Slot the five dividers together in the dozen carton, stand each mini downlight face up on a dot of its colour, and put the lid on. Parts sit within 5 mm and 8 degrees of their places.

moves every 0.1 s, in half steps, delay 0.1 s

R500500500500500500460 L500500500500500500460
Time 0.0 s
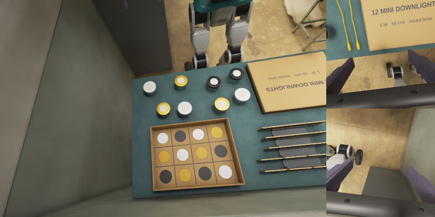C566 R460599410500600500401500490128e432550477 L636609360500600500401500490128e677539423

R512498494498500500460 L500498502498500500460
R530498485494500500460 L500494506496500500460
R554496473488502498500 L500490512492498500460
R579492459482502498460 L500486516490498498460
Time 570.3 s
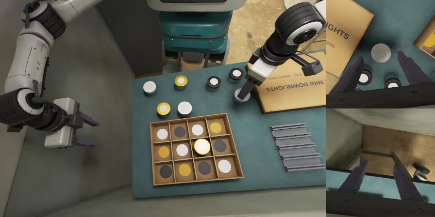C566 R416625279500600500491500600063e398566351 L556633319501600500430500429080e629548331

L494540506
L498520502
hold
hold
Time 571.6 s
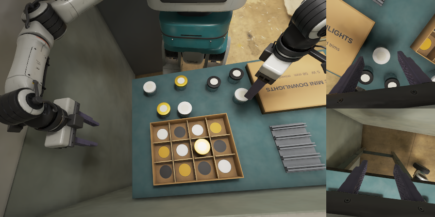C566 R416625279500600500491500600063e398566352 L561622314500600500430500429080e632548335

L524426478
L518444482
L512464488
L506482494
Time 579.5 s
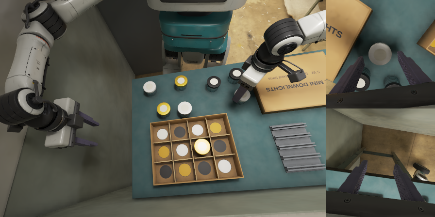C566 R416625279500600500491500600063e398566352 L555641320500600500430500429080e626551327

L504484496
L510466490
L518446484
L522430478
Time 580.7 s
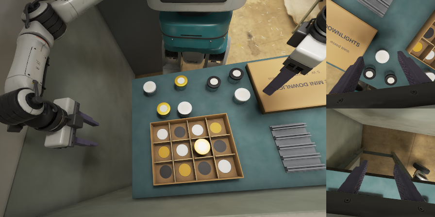C566 R416625279500600500491500600063e398566352 L565606309500600500430500429080e634546339

L500500500
hold
L498502500
L494514504
L488532512
L480554520
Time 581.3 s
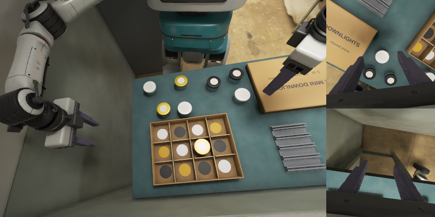C566 R416625279500600500491500600063e398566352 L565607310500600500430500429080e634546339

L472570526
L469584533e486506476
L469592533e477506468
L472586526e477510466
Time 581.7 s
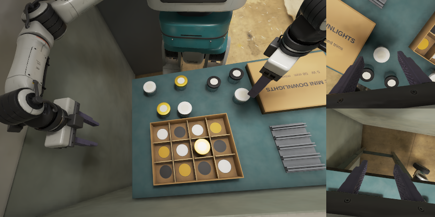C566 R416625279500600500491500600063e398566352 L560622315501600500430501429080e631547335

L480574518
L488556510
L494538506
L498518502498502502500
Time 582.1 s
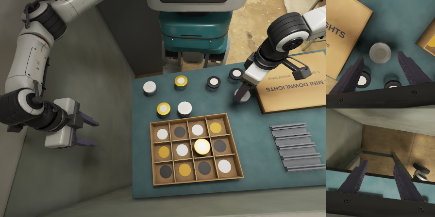C566 R416625279500600500491500600063e398566351 L555638320501600500430501429080e626550328

hold
L500500500500500500500
hold
hold
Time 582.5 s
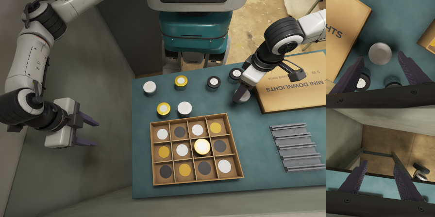C566 R416625279500600500491500600063e398566351 L555641320500600500429500429080e626551327

L506484496
L510468490
L516448484
L522430478
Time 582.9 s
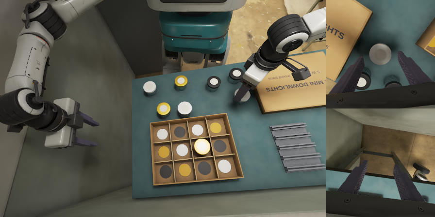C566 R416625279500600500491500600063e398566351 L556637319500600500430500429080e628551329

L528414474e525482538
L530406471e519480534
L526410474e512484524
L524424478e506486516
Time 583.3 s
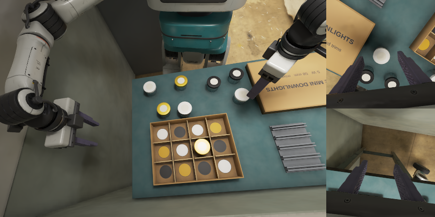C566 R416625279500600500491500600063e398566351 L561619313500600499429499429080e633547337

L518446482
L512464488
L506482494
hold
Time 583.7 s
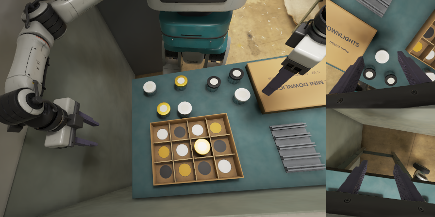C566 R416625279500600500491500600063e398566352 L565606310500600500429500429080e634545339

hold
hold
L494516506
L488534512
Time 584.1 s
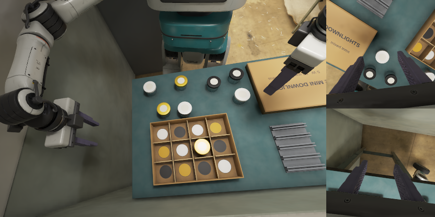C566 R416625279500600500491500600063e398566352 L565606309500600500430500429080e634545339

L480554520
L472570526
L469586533e484506474
L469592533e477506468
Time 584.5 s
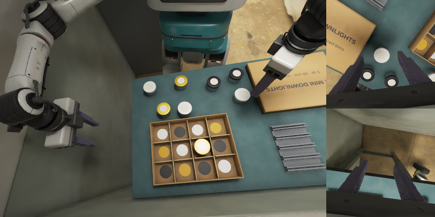C566 R416625279500600500491500600063e398566352 L560619314501600500429500429080e633547336

L474586526e475512466
L480574520e479516470
L488556512e486514478
L494538506
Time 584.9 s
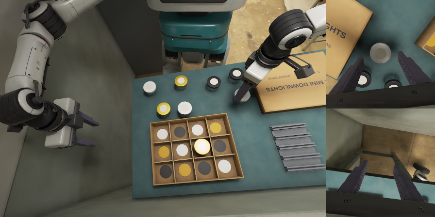C566 R416625279500600500491500600063e398566352 L555637320501600500429500429080e627549329

L498520500
hold
hold
hold
hold
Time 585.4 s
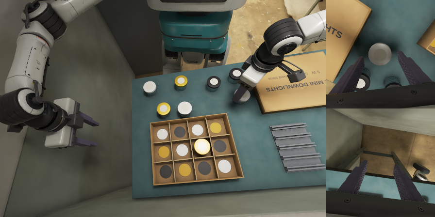C566 R416625279500600500491500600063e398566352 L555641320500600500430500429080e626551327

L504484496
L510466490
L516446484
L522430480
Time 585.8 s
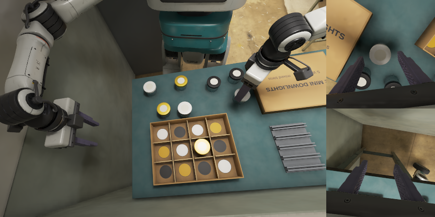C566 R416625279500600500491500600063e398566352 L556636318500600500429500429080e628550329

L528414474
L530406471
L528412474e512484526
L524426478e504480518
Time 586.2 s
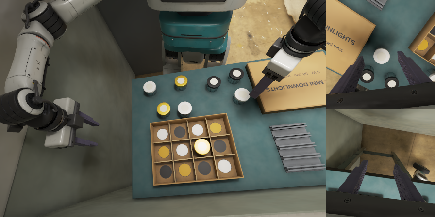C566 R416625279500600500491500600063e398566352 L562617313499600500429499429080e633548337

L518446482
L512464488
L506482494
hold
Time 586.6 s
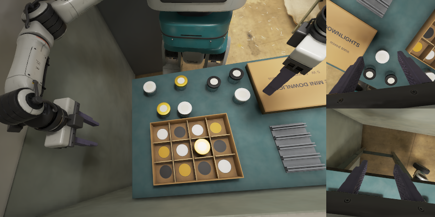C566 R416625279500600500491500600063e398566352 L565606309500600500429500429080e634545340

hold
hold
L494516506
L486532512
L480552520
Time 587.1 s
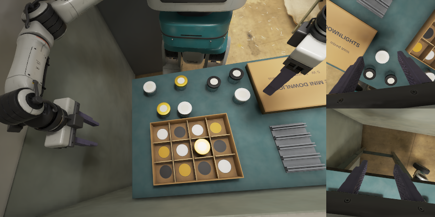C566 R416625279500600500491500600063e398566352 L565607310500600500430500429080e634545339

L474570526
L469586533e484506474
L467592533e475506466
L472586526e477510466
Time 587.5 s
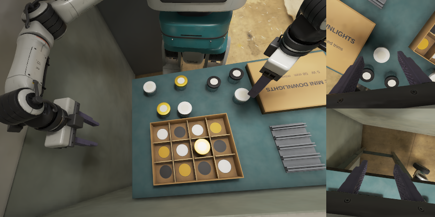C566 R416625279500600500491500600063e398566351 L560622315501600500430500429080e631547335

L480574520
L490556512
L496538506
L498520500
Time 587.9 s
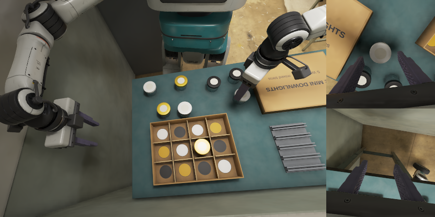C566 R416625279500600500491500600063e398566351 L555638320501600500429500429080e626549328

hold
hold
hold
L506484496
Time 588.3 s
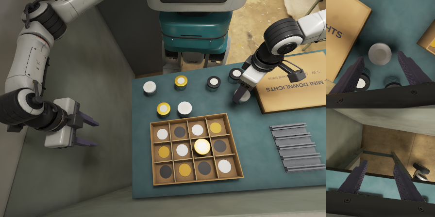C566 R416625279500600500491500600063e398566351 L555641320500600500429500429080e626551327

L510466490
L516446484
L522430480
L526414474e523482536
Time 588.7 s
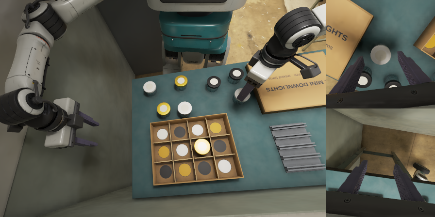C566 R416625279500600500491500600063e398566352 L557632317500600500429500429080e629550331

L529406469e519480534
L528412474e512484526
L524426478
L518446482
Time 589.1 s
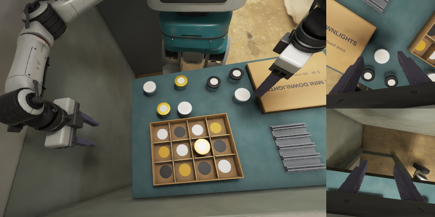C566 R416625279500600500491500600063e398566352 L563612311500600500429499429080e634546338

L512464488
L506482494
hold
L500500500
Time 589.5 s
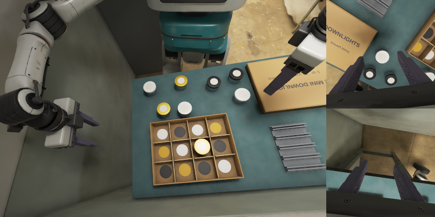C566 R416625279500600500491500600063e398566352 L566606309500600500429500429080e634545340

hold
L498502502
L494516506
L488532512
L480552518
L472570526e490504482
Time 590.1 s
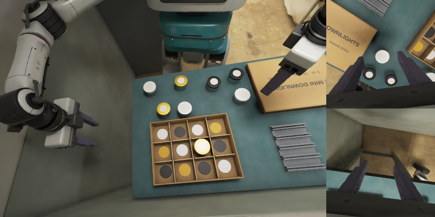C566 R416625279500600500491500600063e398566352 L564609311500600500429500429080e634546339

L469586531e484504474
L469592533e477508466
L474586528
L480574520
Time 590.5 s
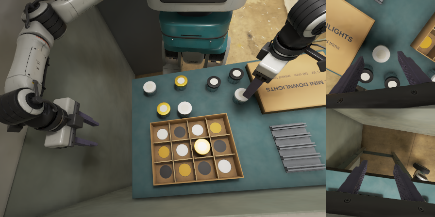C566 R416625279500600500491500600063e398566351 L558627317501600500430500429080e630547333

L488556510
L494538504
L500520502
hold
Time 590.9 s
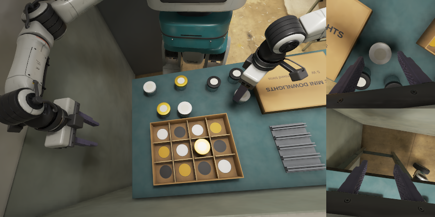C566 R416625279500600500491500600063e398566351 L555640320500600500429500429080e626550327

hold
hold
hold
L504484494
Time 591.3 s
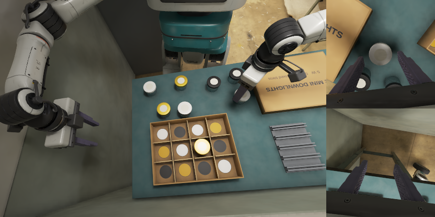C566 R416625279500600500491500600063e398566352 L555641320500600500429500429080e626551327

L510466490
L516446484
L522430480
L526414474
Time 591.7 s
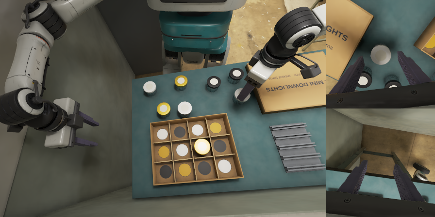C566 R416625279500600500491500600063e398566352 L558632317500600500429500429080e629550331

L530406471
L528412474
L524426478
L516446482
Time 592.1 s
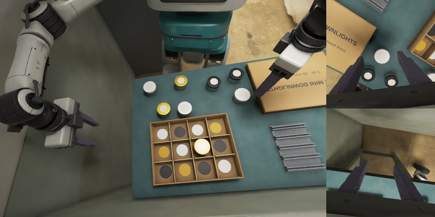C566 R416625279500600500491500600063e398566352 L564612312499600500429499429080e634548338

L510464488
L506482494
hold
hold
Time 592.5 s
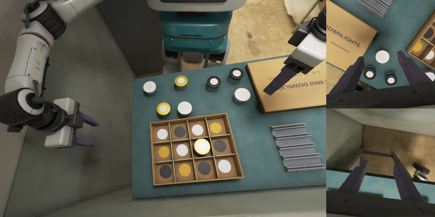C566 R416625279500600500491500600063e398566352 L566606309500600500429500429080e634546339

hold
L500500500
L496508502
L492522508e496496498
L484542516
L476560524
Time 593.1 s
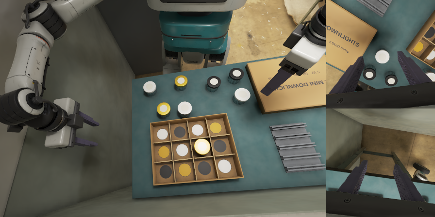C566 R416625279500600500491500600063e398566352 L564609311500600500429500429080e634546339

L470578529
L467590531
L471590531e475510466
L476582524e477512468
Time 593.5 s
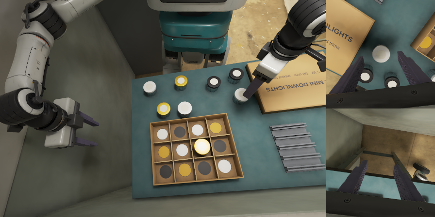C566 R416625279500600500491500600063e398566352 L558627317501600500429500429080e631548333

L484566516e482514474
L492548508e490512484
L498528502
L500510500
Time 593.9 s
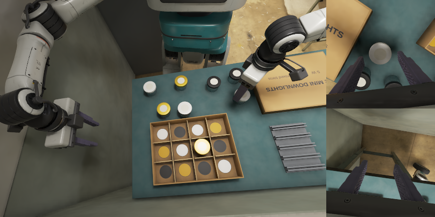C566 R416625279500600500491500600063e398566351 L555640320500600500429500429080e626550327

L500502500
hold
hold
L504484496
L510466490
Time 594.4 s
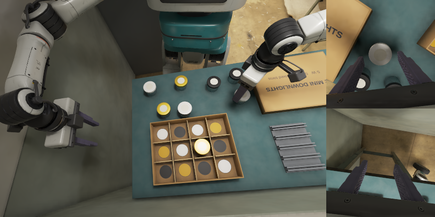C566 R416625279500600500491500600063e398566351 L555641320500600500429500429080e626551327

L516446484502498500500
L522430478
L528414474500500500500
L530406471e519480534
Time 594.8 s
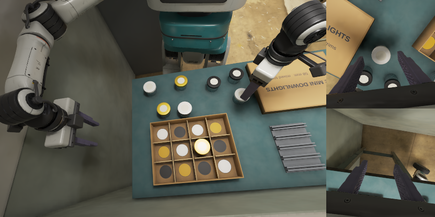C566 R416625279500600500491500600063e398566351 L559627316500600500430500429080e631550333

L526412474
L522426476
L518446482
L512464488
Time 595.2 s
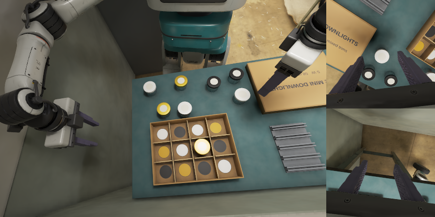C566 R416625279500600500491500600063e398566352 L564609310499600500430500429080e634546339

L506482494
hold
L500500500
hold
L500502502
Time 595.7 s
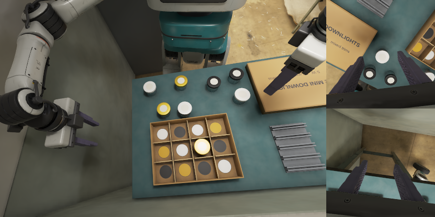C566 R416625279500600500491500600063e398566352 L565606309500600500430500429080e634546339

L494516506
L488532512
L480552520
L472570526e490504482
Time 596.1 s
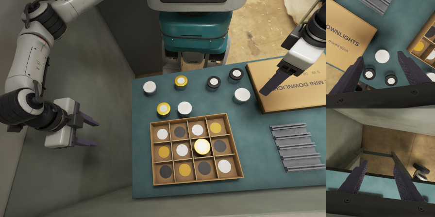C566 R416625279500600500491500600063e398566352 L564611311500600500430500429080e634546339

L469586531e484504474
L469592531e479508468
L472586526
L480574520
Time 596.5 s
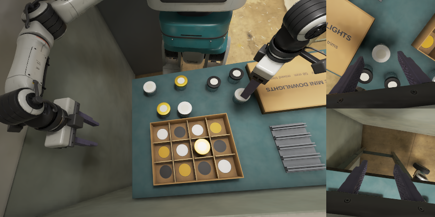C566 R416625279500600500491500600063e398566352 L557630318500600500430501429080e630547333

L488556512
L494538506
L498518500
hold
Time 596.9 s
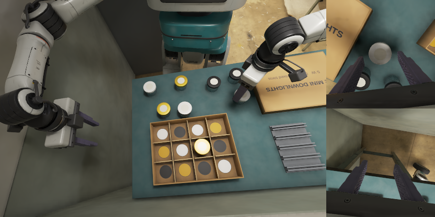C566 R416625279500600500491500600063e398566352 L555641320500600500430500429080e626551327

L500500500
hold
L500498500
L504484496
L510468490
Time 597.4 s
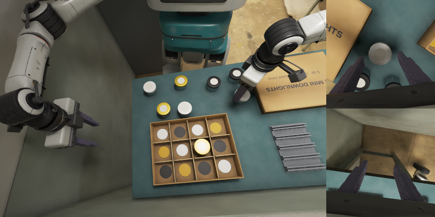C566 R416625279500600500491500600063e398566352 L555640320500600500430500429080e626551327

L518448482
L522430478
L526414474e523480536
L530406471e517476534
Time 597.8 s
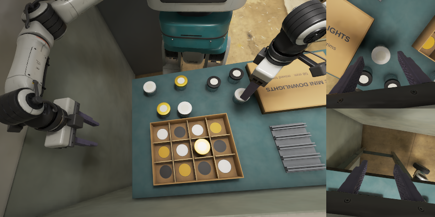C566 R416625279500600500491500600063e398566352 L559627316500600500430500429080e631550333

L528412474
L524426478
L518444482
L512462488
